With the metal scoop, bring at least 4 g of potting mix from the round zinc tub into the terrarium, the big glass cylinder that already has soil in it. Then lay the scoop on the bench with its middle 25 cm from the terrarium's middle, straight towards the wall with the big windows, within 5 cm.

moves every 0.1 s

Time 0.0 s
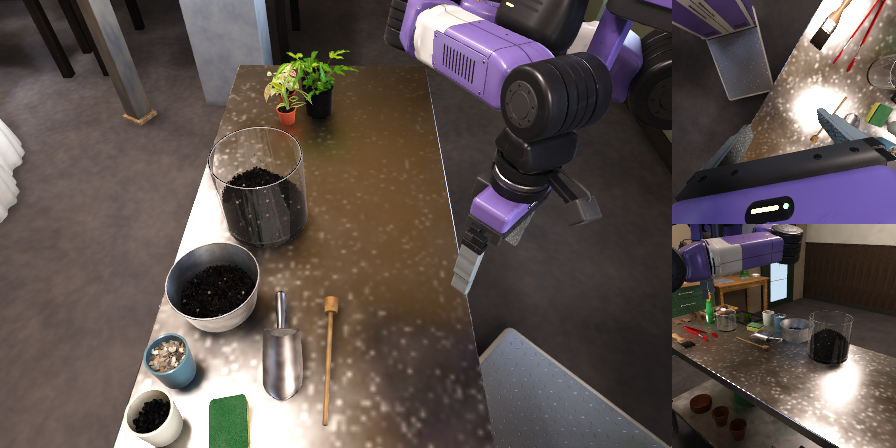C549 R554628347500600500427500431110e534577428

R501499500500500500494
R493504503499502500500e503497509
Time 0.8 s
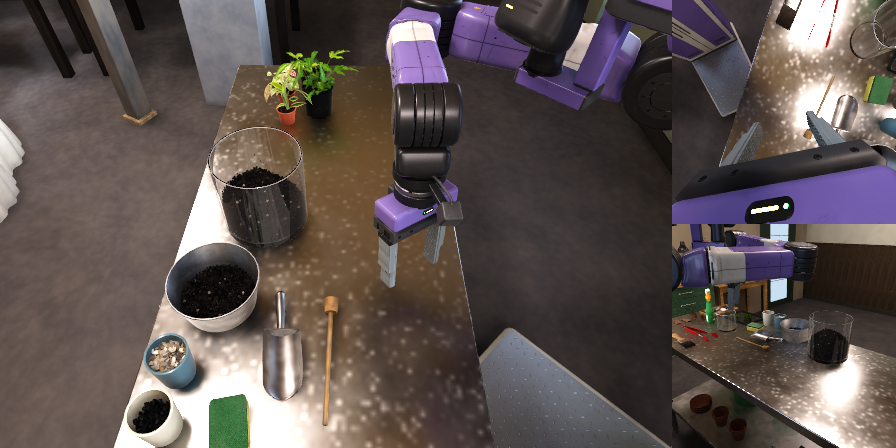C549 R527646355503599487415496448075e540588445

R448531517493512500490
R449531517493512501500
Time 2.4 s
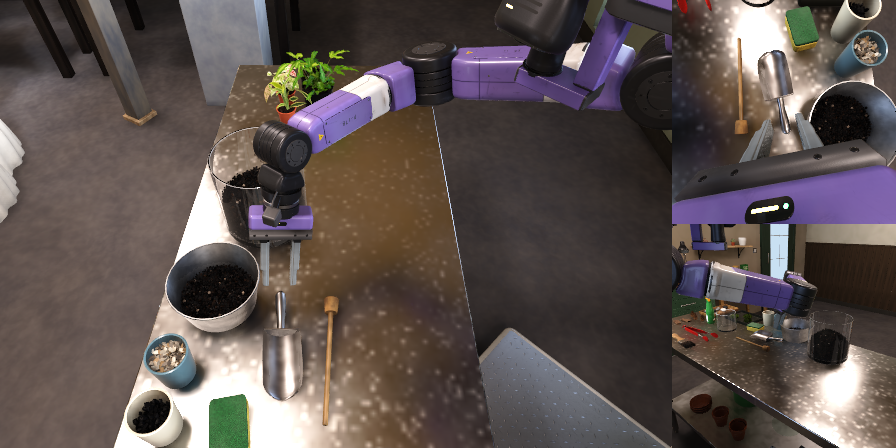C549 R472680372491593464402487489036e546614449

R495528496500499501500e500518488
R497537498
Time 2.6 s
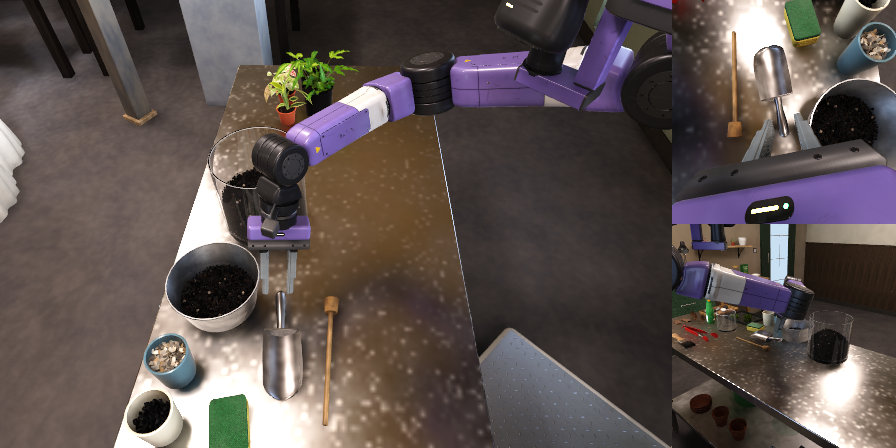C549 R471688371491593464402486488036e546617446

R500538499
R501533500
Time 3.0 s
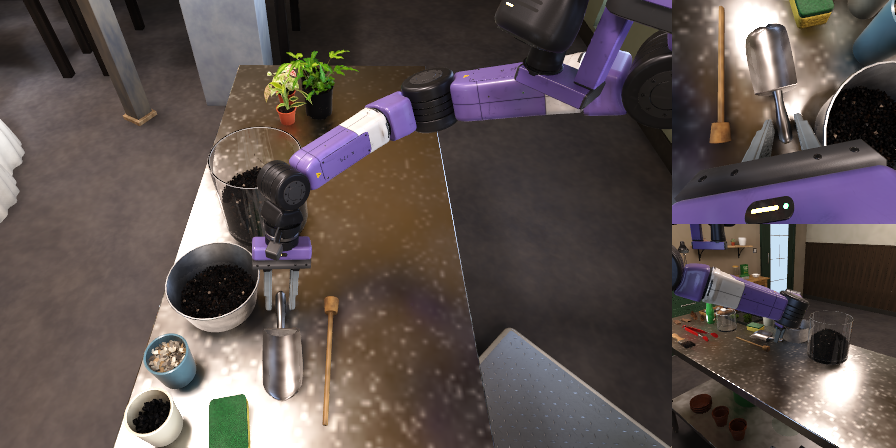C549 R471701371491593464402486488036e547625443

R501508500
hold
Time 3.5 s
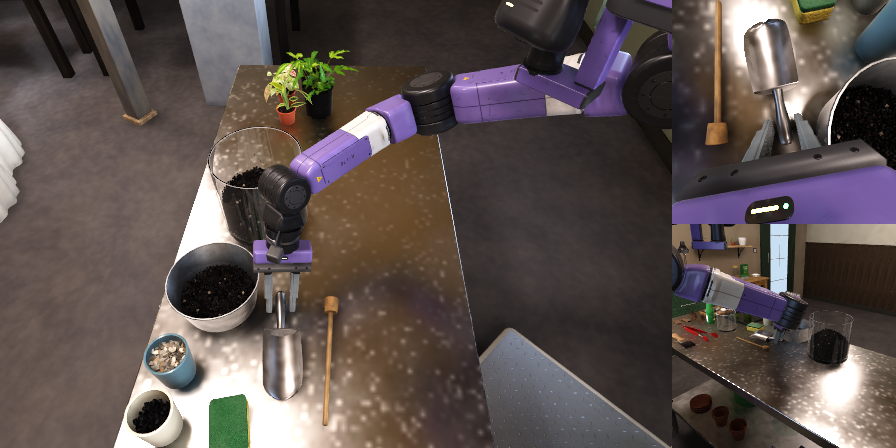C549 R471703371491593464402486488036e547626442

hold
hold
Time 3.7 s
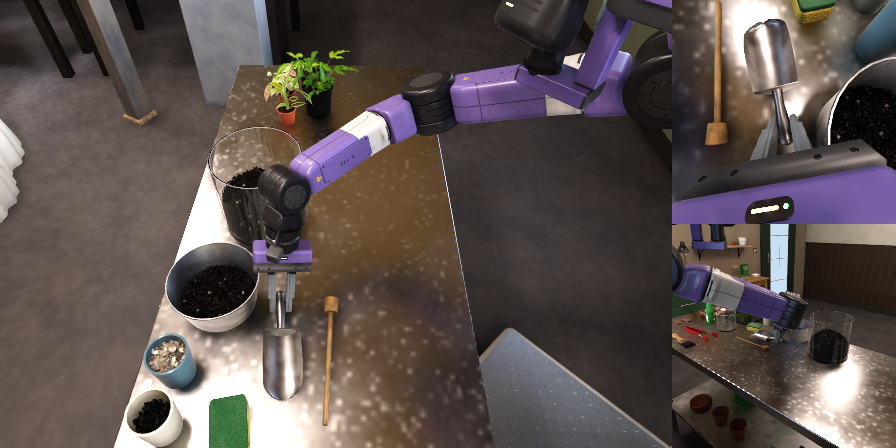C549 R471703371491593464402486488021e547626442

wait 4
R502497500
R502496500
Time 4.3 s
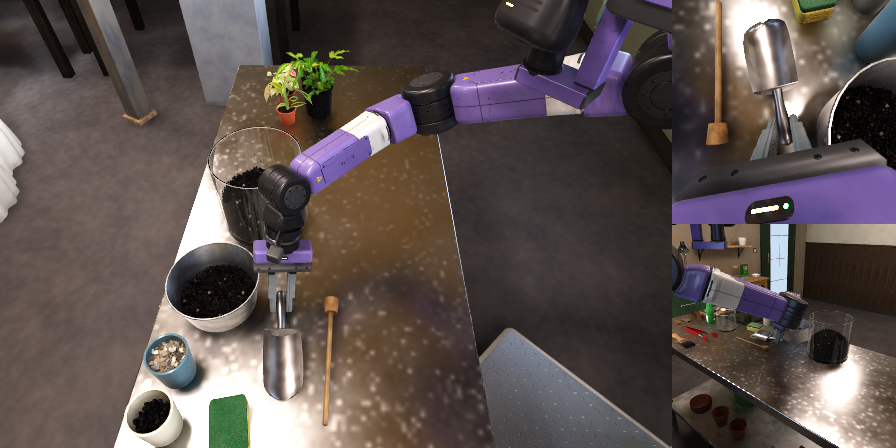C549 R471703371491593465402486488021e547626442

hold
hold
hold
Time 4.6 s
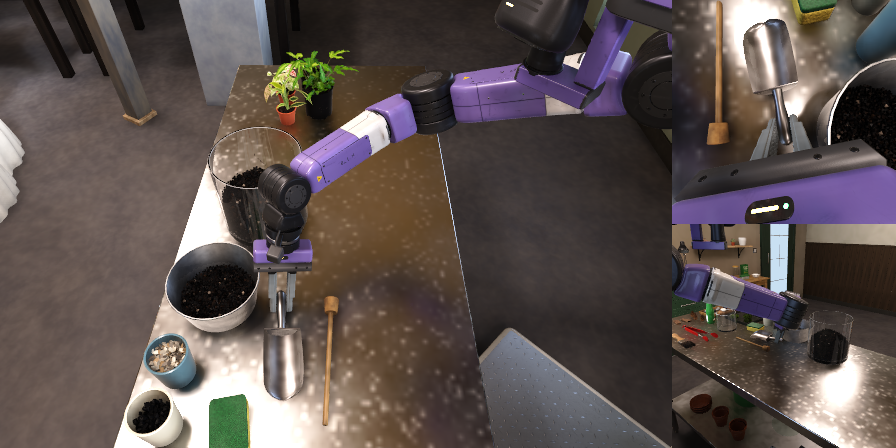C549 R471702371491593465402486488021e547626442

R501485501
R500471501
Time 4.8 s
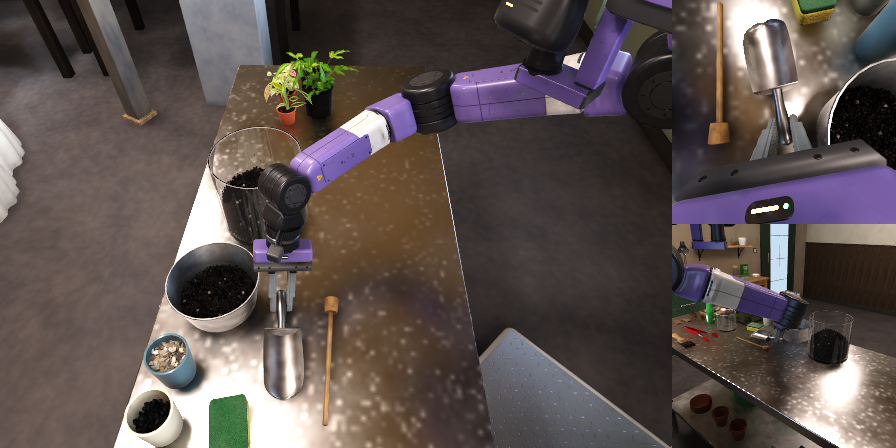C549 R471701371491593465402486488021e547625443

R500456501500501500500
R502448501500502499500
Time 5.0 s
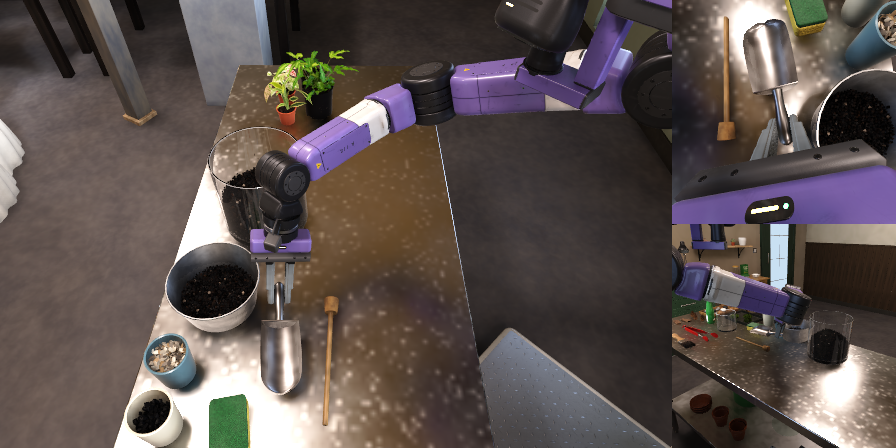C549 R471692371491593465402486488021e546620445

R505444503501507498500
R510448505502513496500
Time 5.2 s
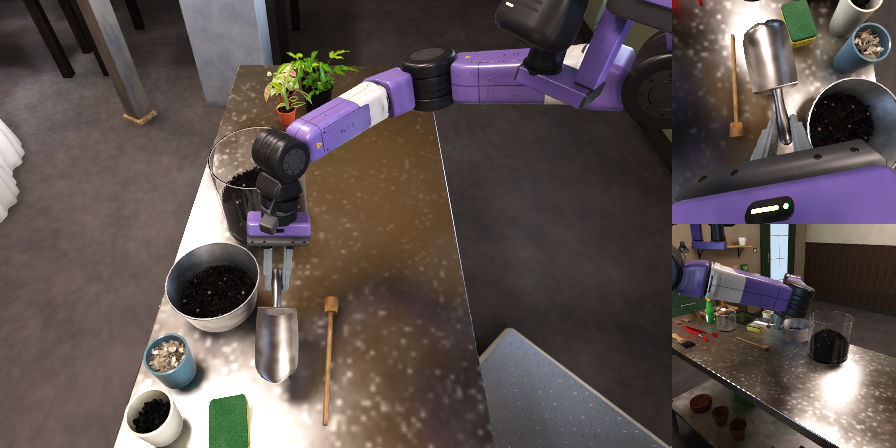C549 R471680372490594466401487493021e545614448

R515461507503521494500
R518476507504527492500e501486508
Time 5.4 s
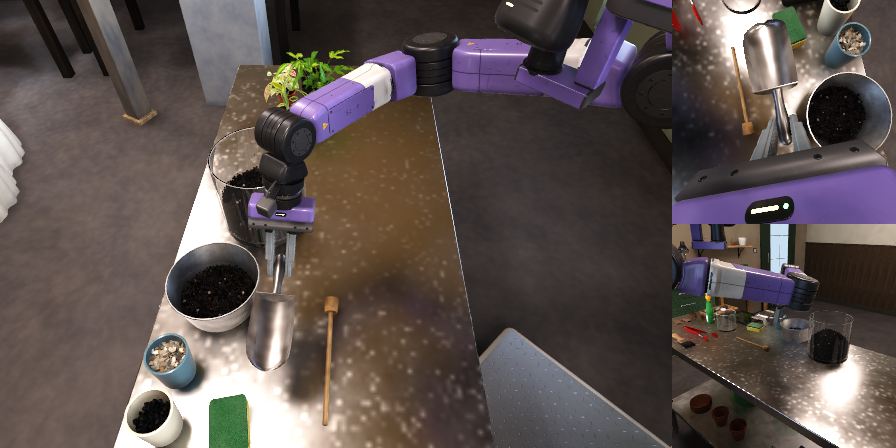C549 R474671373489595470401491508021e545609450

R519484505504529491500e500490504
R518486503503529491500e498492500
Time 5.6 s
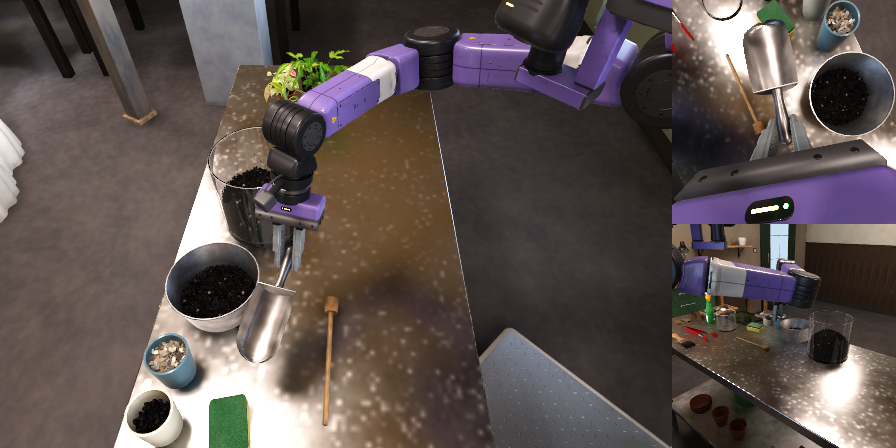C549 R478668374489596476404497529021e545606451

R516487500502530490500e497492498
R515488496501530490500
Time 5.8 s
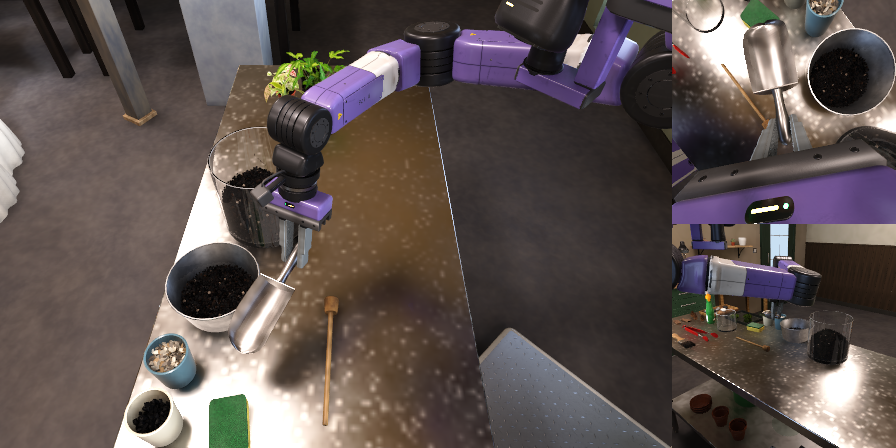C549 R482665375491598480413503550021e545605451

R513487494500530490500
R512486492499530490500
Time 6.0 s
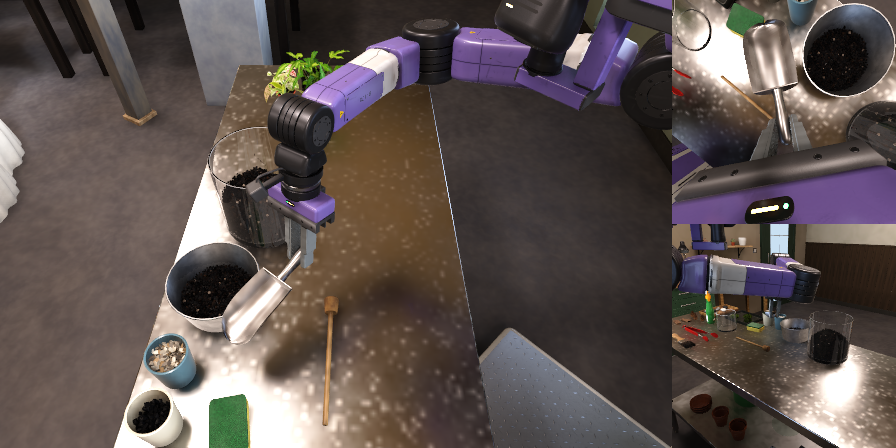C549 R484663374494598482427508568021e544603450

R509487490498530491500
R506488489497530491500
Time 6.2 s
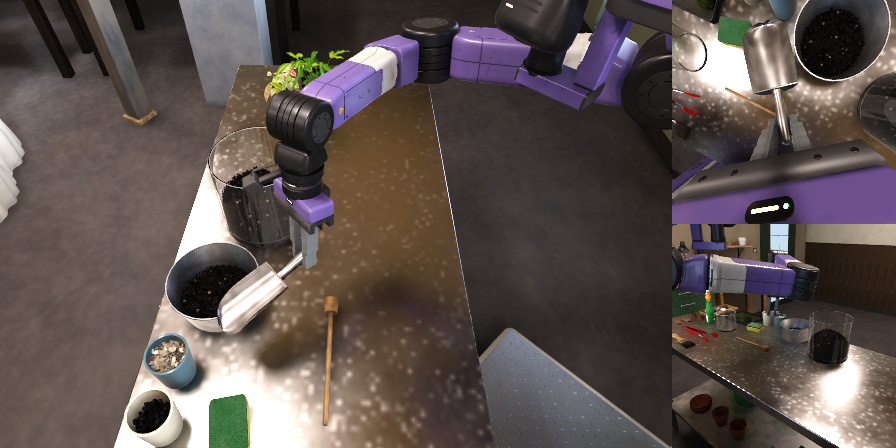C549 R486661371497598482445514583021e543602448

R504488488496530492500
R501487487495530492500
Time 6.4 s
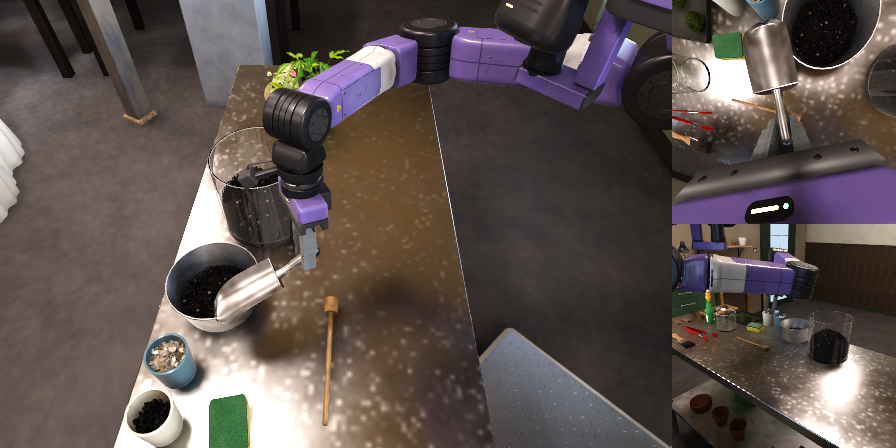C549 R487658369499598480467519592021e542601447

R498487486494530493500
R496487486494530494500
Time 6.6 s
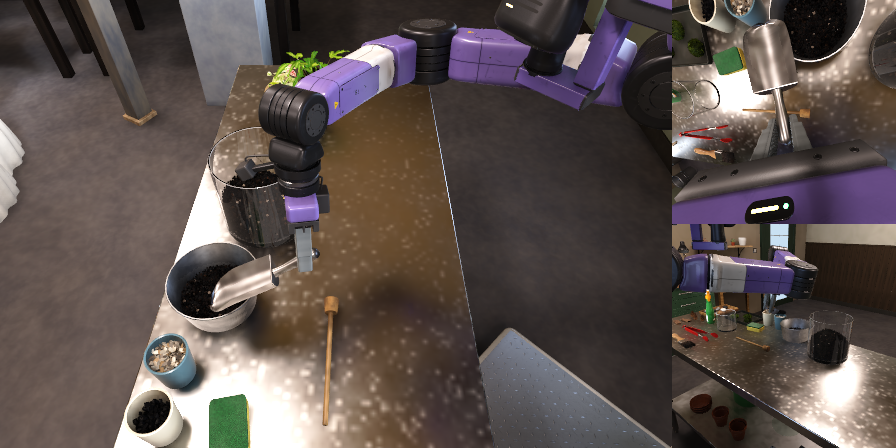C549 R486656366500597476490524597021e541601446

R493487486493530494500e499506496
R490488486492530495500
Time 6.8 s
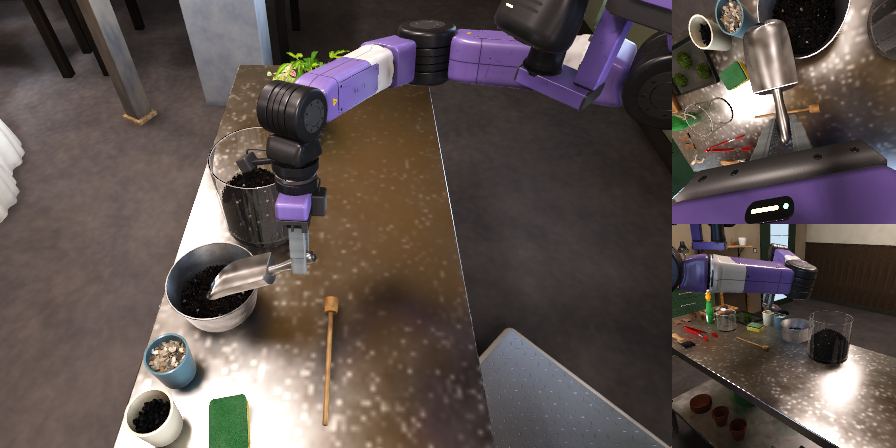C549 R485653363499596472513528595021e541602445

R488489487492529496500
R487488489493528497500
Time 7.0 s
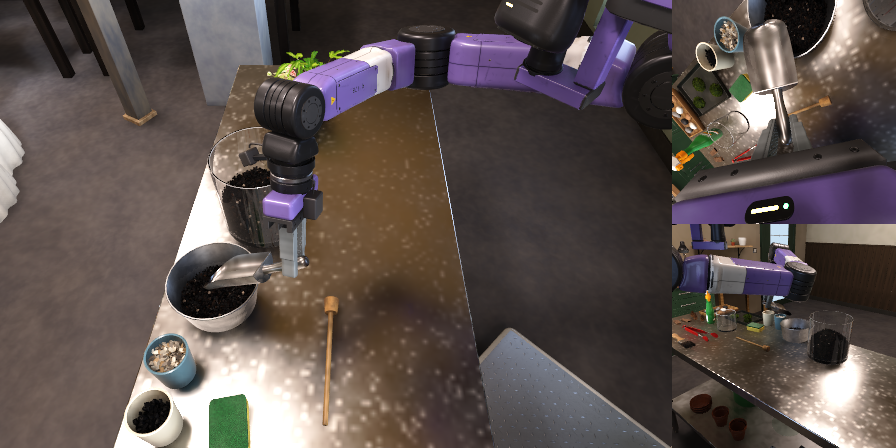C549 R482651360495594467534533588021e541603445

R488490492494524498500
R491492494495518499500
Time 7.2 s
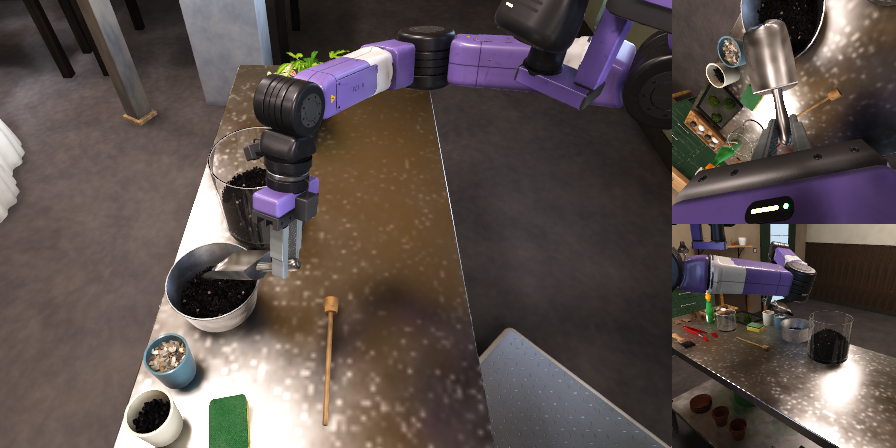C549 R479650358491593464551536578021e541603444

R495495497497510500500
hold
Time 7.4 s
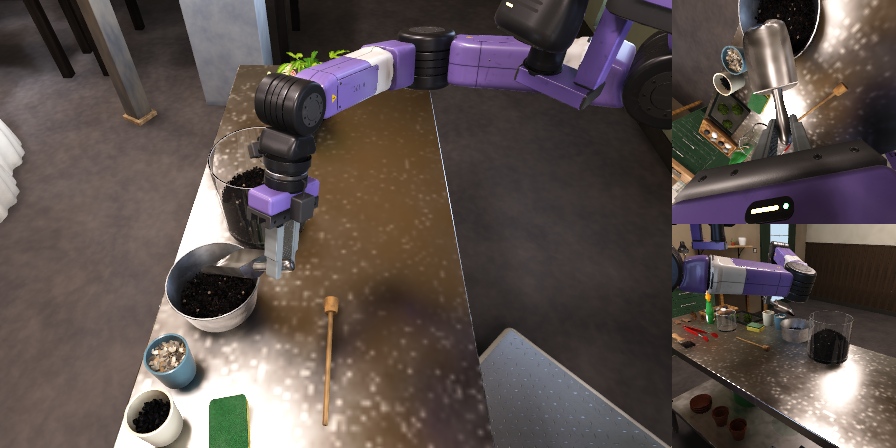C549 R477649357488592462558537573021e541603445

hold
hold
hold
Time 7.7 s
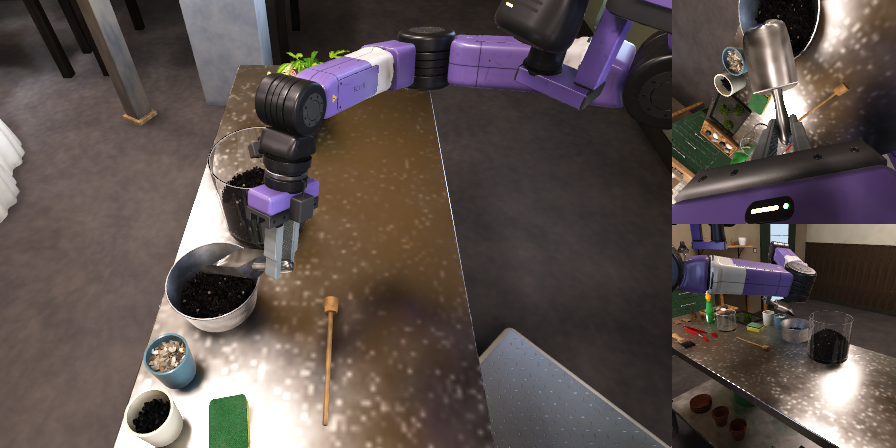C549 R477649357488592462558537572021e541604445

R499498504496499496500
R496499507491499492500
